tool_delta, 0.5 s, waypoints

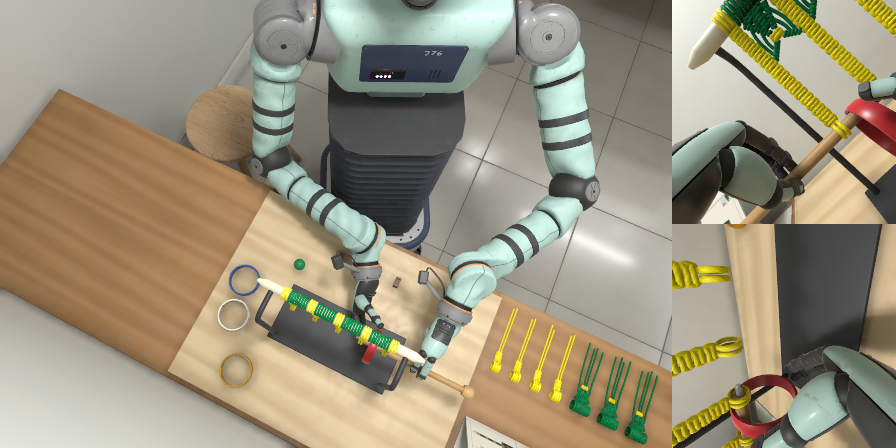R 71 989 77, 29 -27 -92, -25 90 -35, 81, tips 13 -11 103, 18 89 104, 3 89 105. L 156 957 19, -25 83 -50, 37 56 75, 7, tips 13 -31 104, 18 -50 106, 4 -51 105. Base. Camera 1895, 0 95 30, 100 0 0

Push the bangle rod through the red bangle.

R505475431503492492500t500500500i500500500m500500500 L500500500500500500493t501485494i498509497m500505498 B500500500
